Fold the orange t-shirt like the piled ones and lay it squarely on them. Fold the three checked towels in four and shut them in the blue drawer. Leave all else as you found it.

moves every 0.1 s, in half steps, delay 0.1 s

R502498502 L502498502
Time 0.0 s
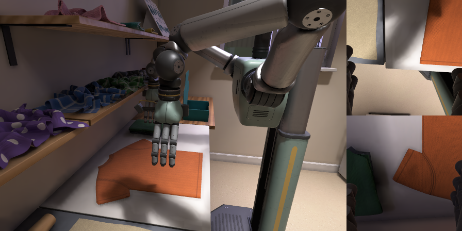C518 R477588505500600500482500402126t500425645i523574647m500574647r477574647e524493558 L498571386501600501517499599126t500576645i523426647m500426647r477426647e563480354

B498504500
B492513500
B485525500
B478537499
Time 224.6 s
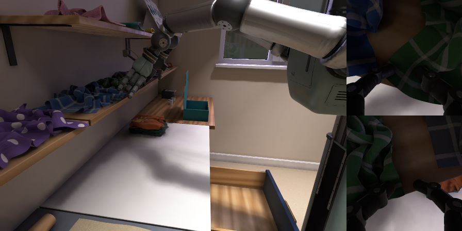C518 R467543513448582524541500591024t500478645i523602629m500520647r477603629e570468526 L454544458442582496494500600024t500522645i523397629m500480647r477399631e540478403

hold
hold
hold
R503496497t500504500m500497500
R503492497t500504499m500495499r500499501 L503502495
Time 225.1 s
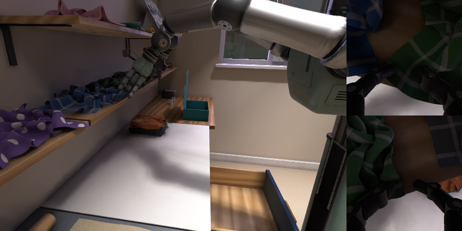C518 R466543512448582524541500591024t500478645i523602629m500520647r477603629e570468526 L454544458442582496494500600024t500522645i523397629m500480647r477399631e540478403

R502488498t500514495i500496503m500480492r500496504 Lt500500501
R502488498t500502500i500501500m500498500r500500501
R502490498t500504499i500500501m500495499r500499500
R502492498498500500500t500511496i500496503m500486494r500498502
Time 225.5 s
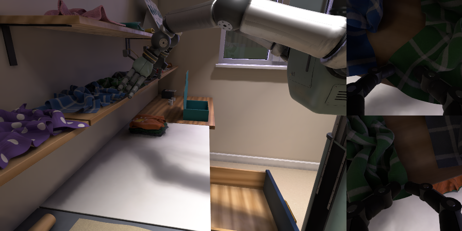C518 R467541512448582524541500591006t500486643i523601630m500510644r477601630e570467526 L454543458442582496494500600024t500522645i523397629m500480647r477399631e540478402

R501496494494500501500t500498501i500501499m500505502r500503498
R502498489492500502500r500504496
R500500484492500502500i500506494m500510504
R500498482494500501500i500504496
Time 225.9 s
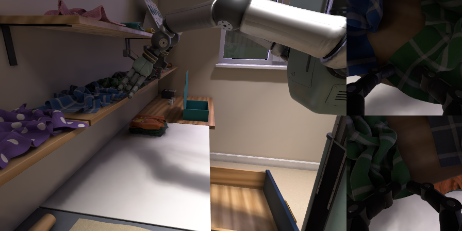C518 R466541511447582520541504591009t500486644i523599632m500512646r477600631e570467527 L454543458442582496494500600024t500522645i523397629m500480647r477399631e540478402

R500498482494500501500i500504496r500502498 L503504495
R500498482492500502500
R501500487492500502500i500504496
R500500492494500501500
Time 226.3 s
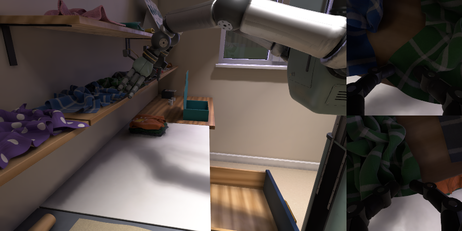C518 R466541507446583516541510591013t500484644i523599632m500514646r477599632e570468528 L454543458442582496494500600024t500522645i523397629m500480647r477399631e540478402

R501502496 Lt500500499
R502506498
R502510498i500504496
R502510498
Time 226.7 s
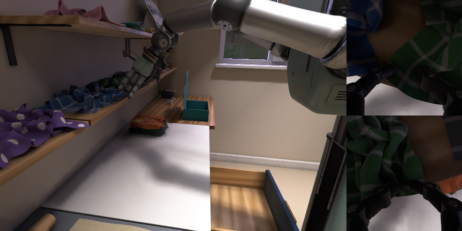C518 R466542507446583514541512590013t500484644i523599632m500514646r477599632e571469529 L454544458442582496494500600024t500522645i523397629m500480647r477399631e540478402

R503508497
R503506497i500504496
hold
Lt500500501
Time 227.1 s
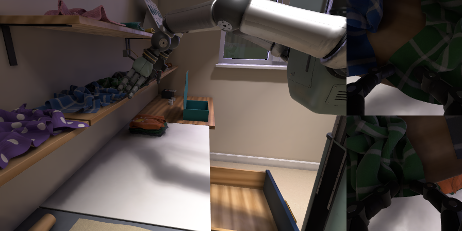C518 R466544507446583514541511590013t500484644i523598633m500514646r477599632e570470529 L454544458442582496494500600024t500522644i523397629m500480647r477399631e540478402

Ri500504496
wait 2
R502496498i500504496
R502494498
R502492500
R502490500
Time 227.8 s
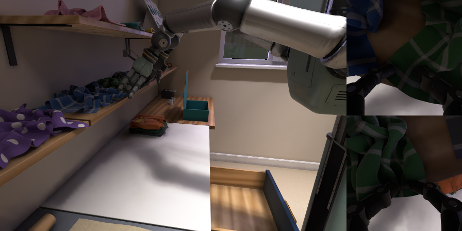C518 R466544507446583514541512590013t500484644i523598633m500514646r477599632e570470529 L454544458442582496494500600024t500522645i523397629m500480647r477399631e540478402

R502492502i500504496
R503496505
R504498509e502498502
R506500509e502498502
